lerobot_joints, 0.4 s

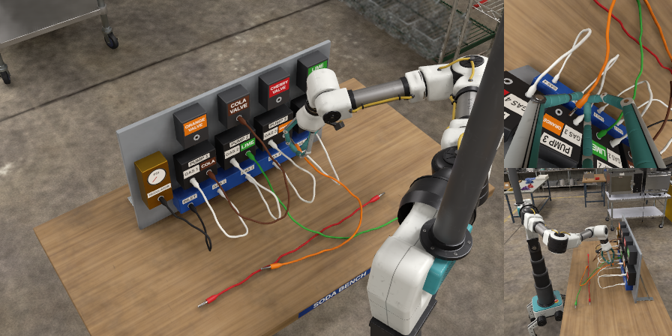R joints 74 76 -90 119 68 -70 -33, 531 -404 192, 24 -2 -97, 18 98 3, 7, tips 0 -18 198, 3 3 197, -7 3 197. Torso joints 468. Base. Camera -151 703 1492, 42 -54 -73, -80 -60 -1
{"j1.pos": 73.8, "j2.pos": 75.7, "j3.pos": -89.6, "j4.pos": 118.6, "j5.pos": 67.8, "j6.pos": -69.7, "j7.pos": -32.6, "grip.pos": 4, "thumb_x.pos": 0.0, "thumb_y.pos": -17.6, "thumb_z.pos": 198.3, "index_x.pos": 2.9, "index_y.pos": 3.0, "index_z.pos": 196.6, "middle_x.pos": -7.1, "middle_y.pos": 2.9, "middle_z.pos": 196.6, "t1.pos": 468.4, "forward.pos": 0.0, "left.pos": 0.0, "turn_left.pos": 0.0}

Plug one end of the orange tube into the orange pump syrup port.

{"j1.pos": 71.5, "j2.pos": 71.8, "j3.pos": -90.6, "j4.pos": 109.0, "j5.pos": 66.8, "j6.pos": -66.9, "j7.pos": -34.7, "grip.pos": 9, "thumb_x.pos": 0.0, "thumb_y.pos": 10.3, "thumb_z.pos": 187.3, "index_x.pos": -7.3, "index_y.pos": -19.8, "index_z.pos": 187.2, "middle_x.pos": -0.7, "middle_y.pos": -13.0, "middle_z.pos": 190.7, "t1.pos": 468.4, "forward.pos": 0.0, "left.pos": 0.0, "turn_left.pos": 0.0}
